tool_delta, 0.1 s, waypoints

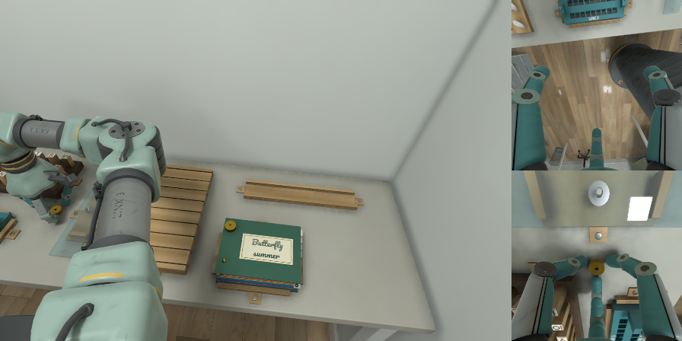R -455 580 419, 0 100 0, -58 0 -82, 35, tips 0 -25 146, 22 13 146, -22 13 146. L -681 265 175, 0 100 0, 95 0 32, 142, tips 0 82 147, 71 -41 147, -71 -41 147. Base. Camera 595, 4 71 70, 100 -5 0

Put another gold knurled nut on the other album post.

R500500501500500500492t500504500i496498500m504498500 L500500501500500500500 B500500500
